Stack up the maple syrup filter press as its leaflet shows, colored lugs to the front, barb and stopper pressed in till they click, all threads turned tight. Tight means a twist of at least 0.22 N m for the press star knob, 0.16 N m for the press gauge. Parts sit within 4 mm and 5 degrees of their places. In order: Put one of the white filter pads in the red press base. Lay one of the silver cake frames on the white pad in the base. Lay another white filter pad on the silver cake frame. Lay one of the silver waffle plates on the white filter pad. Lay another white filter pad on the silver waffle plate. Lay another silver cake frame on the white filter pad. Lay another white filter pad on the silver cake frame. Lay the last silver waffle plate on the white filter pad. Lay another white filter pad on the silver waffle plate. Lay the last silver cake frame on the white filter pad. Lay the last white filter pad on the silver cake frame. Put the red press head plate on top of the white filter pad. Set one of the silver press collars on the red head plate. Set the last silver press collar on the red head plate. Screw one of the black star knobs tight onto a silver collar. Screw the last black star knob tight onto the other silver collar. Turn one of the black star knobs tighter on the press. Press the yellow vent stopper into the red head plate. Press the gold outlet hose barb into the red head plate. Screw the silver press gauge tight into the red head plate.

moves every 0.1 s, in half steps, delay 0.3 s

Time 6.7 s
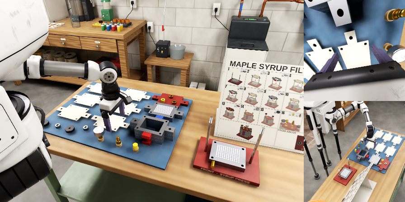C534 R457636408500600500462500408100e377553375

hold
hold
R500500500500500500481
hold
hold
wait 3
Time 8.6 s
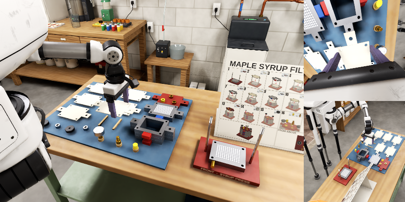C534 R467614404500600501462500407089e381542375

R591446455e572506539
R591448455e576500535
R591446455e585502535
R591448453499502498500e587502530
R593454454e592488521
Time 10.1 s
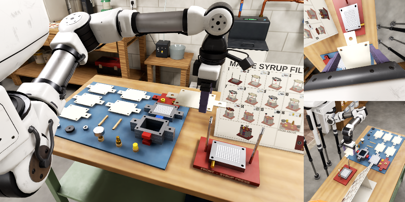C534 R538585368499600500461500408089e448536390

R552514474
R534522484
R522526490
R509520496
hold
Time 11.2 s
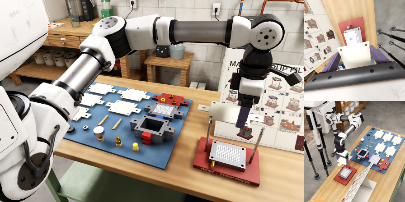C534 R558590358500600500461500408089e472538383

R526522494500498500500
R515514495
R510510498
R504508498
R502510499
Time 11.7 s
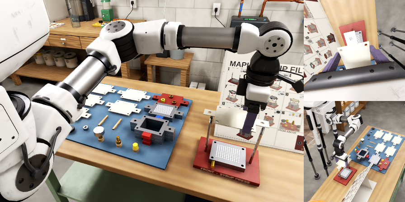C534 R563595357500600500461500408089e477541381

R500510500
R500510500
R500508500
R500506500
R500504500
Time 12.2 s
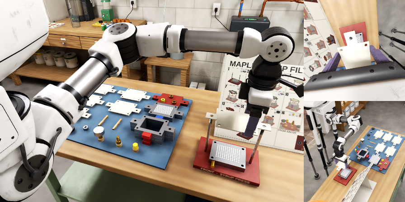C534 R564597356500600500462500408089e478542381

hold
hold
hold
R500522500
R500546500
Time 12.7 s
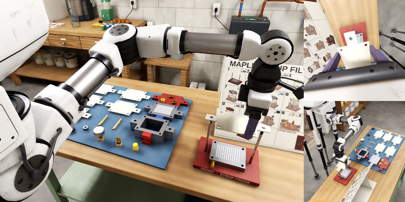C534 R564598356500600500462500408089e478543381

R500574500
R501586502
R500594500
R500592500
R500580500
R500566500
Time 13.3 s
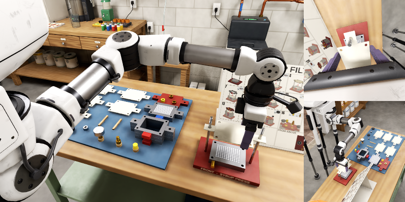C534 R564611356499600500462500408089e479549382

R500546500
R499530503
R501514502
hold
hold
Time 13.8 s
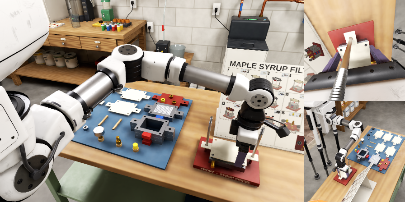C534 R564630356500600500462500408089e480558383

R500500500500500500500
hold
hold
hold
R500500500500500500511
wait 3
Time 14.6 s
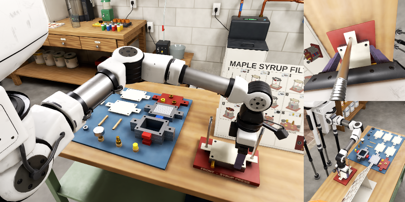C534 R564631356500600499462499408089e480559384

R500492500
R500474500502500499500
R500446500
R500418500
R499398498
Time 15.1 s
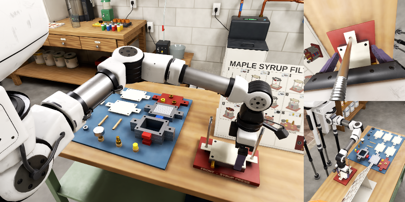C534 R564630356500600499462499408100e480558384

R499386498
R491386504
R476390514
R452410525
R426442539
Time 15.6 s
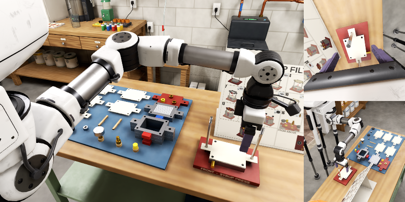C534 R564607356500600500462500408100e478548383

R407474551
R398498555
R396510556
R396520556
R398526555
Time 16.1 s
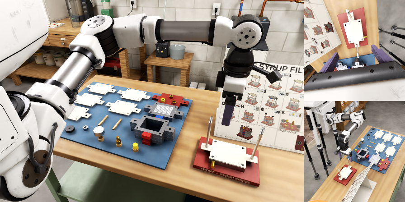C534 R548591365501600500462500408100e463538386

R399534554
R403544552
R407552551
R412558548
R423562543
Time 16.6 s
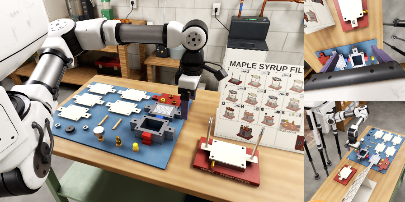C534 R522597378501600500462501408100e436540392

R440562533
R463554520
R482538509
R495520503501502502500
R498506501
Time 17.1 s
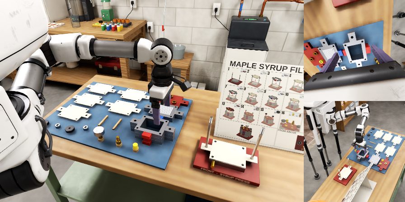C534 R504612389501600500462500408100e414548392

hold
hold
R498516501500498500500
R499532503
R499542503
R499540503
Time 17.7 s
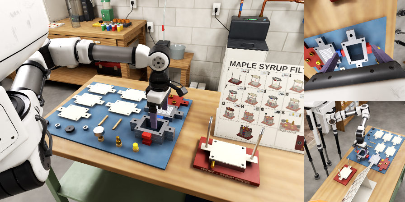C534 R502616389500600500461500408100e412551392

R498538501
R500534500e502524504
R500530500
R500526500
R500516500
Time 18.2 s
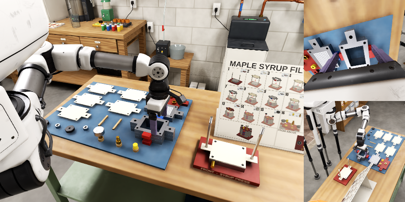C534 R502625390500600500462500408100e412555393

hold
hold
hold
R500500500500500500478
hold
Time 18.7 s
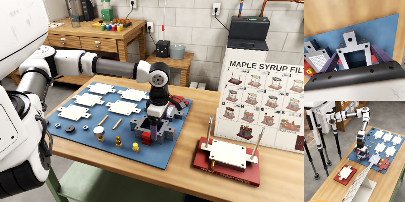C534 R502630390500600500462500408100e413558393

hold
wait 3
R500488500
R500466500
R500436500
R500408500
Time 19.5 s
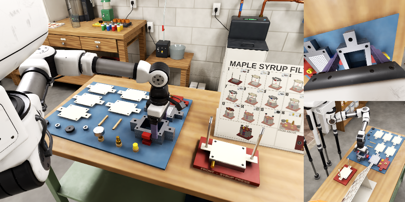C534 R502630390500600500462500408089e413558393

R502390499
R502382499
R514386491
R531394481
R560418467
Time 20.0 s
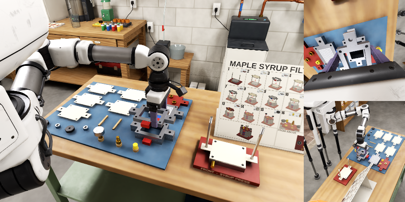C534 R502613390500600500462500408089e412550392

R583450456
R599478447
R604492444
R606496443
R604498444
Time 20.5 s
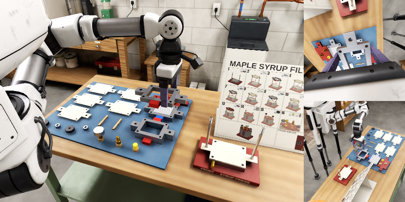C534 R512590384500600500462500408089e423538391

R603498443
R603500443
R601498446
R593500449
R580502458
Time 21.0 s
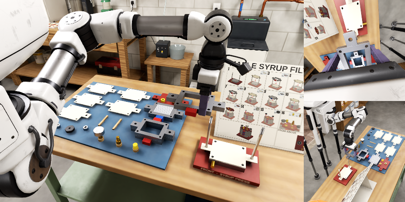C534 R539590370499600500462500408089e451536389

R562508467
R544516477499500498500
R528526485
R514524493
R505512497
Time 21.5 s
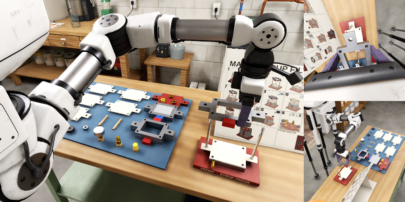C534 R560590358499600500462500408089e474537381

hold
hold
hold
R500502500
R500504500
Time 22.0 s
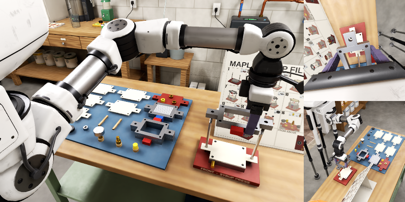C534 R564595356500600500462500408089e477539380

R500506500
R500506500
R500506500
R500504500
R498502501
hold
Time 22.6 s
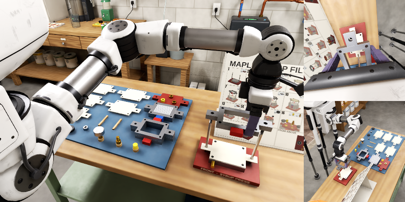C534 R565597356500600500462500408089e478540381

hold
hold
R499520498
R500544500
R500570500501500502500
R501582502
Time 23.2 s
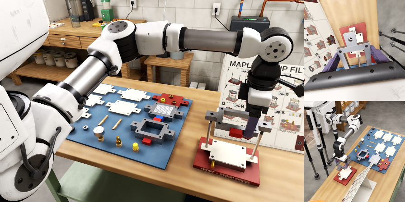C534 R564597356500600500462500408089e477540381

R500592500
R500590500
R500576500
R500560500
R498542501
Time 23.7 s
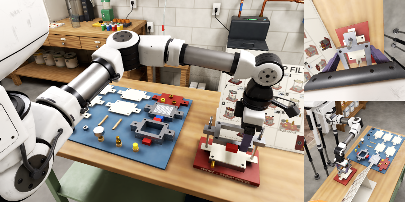C534 R564614356500600500462500408089e479548382

R500528500
R498514501
hold
hold
R500500500500500500510
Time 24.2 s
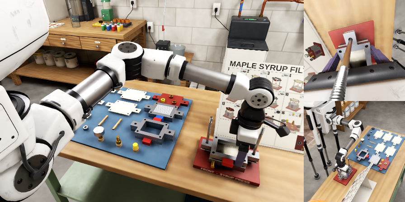C534 R564629356500600500462500408089e480556383

hold
hold
hold
R500488500
R500466500
R500436500
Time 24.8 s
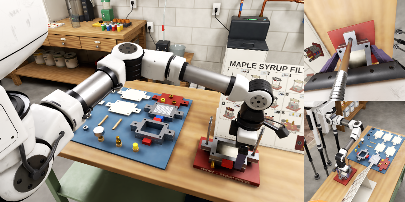C534 R564630356500600500462500408099e480556383

R500410500
R500392500
R496384502
R485388509
R465400525
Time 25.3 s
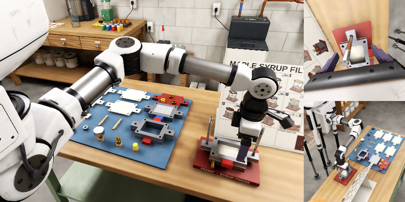C534 R564618356500600500462500408099e479550383

R443426547
R422460563
R411490573
R405506576
R405512576
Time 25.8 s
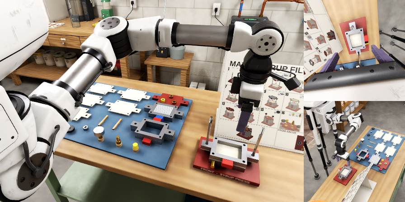C534 R558593361500600500462500408099e471538383

R407516575
R409520574e405520518
R409524574
R409530574
R409534574
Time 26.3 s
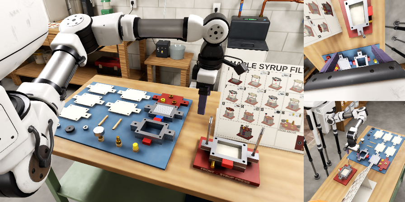C534 R535593380500600500462500408099e446538391

R410536571
R410536571
R410536571
R410538571
R410538571
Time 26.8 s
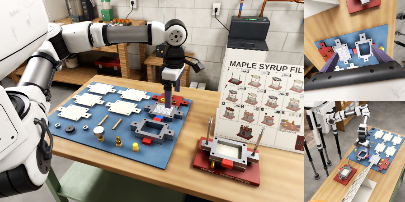C534 R510601400501600500462500408099e418545392

R410538571499498503500
R410536571
R411538573
R417540568
R424546560
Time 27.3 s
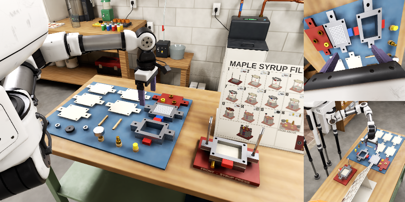C534 R490610416500600500462500408099e404550389

R442548545
R464546528
R484534512
hold
hold
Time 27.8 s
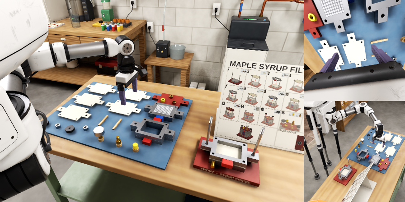C534 R470621432500600499462499407099e393556386

hold
hold
R503520501
R503538501
R502546499
R500540500
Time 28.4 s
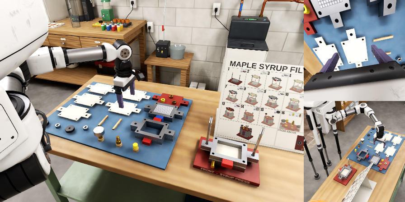C534 R468625433500600500462500407099e392558386

R500536500
R500532500
R500520500
hold
hold
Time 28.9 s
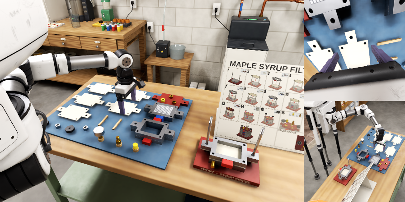C534 R469634433500600500462500407099e393563386

hold
R500500500500500500481
hold
hold
hold
hold
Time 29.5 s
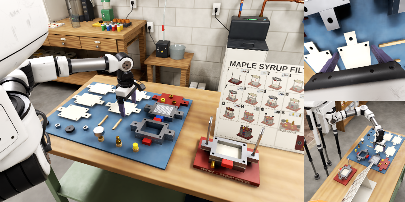C534 R469637433500600500462500407098e393564386

hold
R500488500
R500466500
R505438496
R513416490
R532408474
R557420456
